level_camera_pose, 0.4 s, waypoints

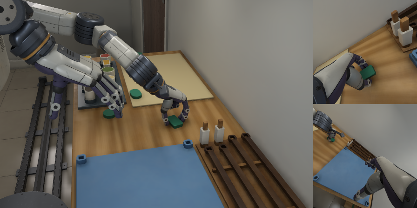R -136 309 499, 0 100 0, 98 0 21, 96, tips 15 -12 123, 21 106 124, 4 106 125, -13 107 122, -28 104 102. L 56 567 853, 1 100 0, -88 1 -47, 40, tips 15 -19 125, 24 -74 125, 6 -74 126, -10 -40 67, -22 -39 60. Base. Camera 582, 0 51 86, 100 1 0
R466577375500600500598500521096t500500500i500500500m500500500r500500500l500500500 L514642463501600500412501453040t500500500i500500500m500500500r500500500l500500500 B500500500

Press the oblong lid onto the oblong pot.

L514642463501600500411501455016t502474493i499515497m500516495r500500498l501500498
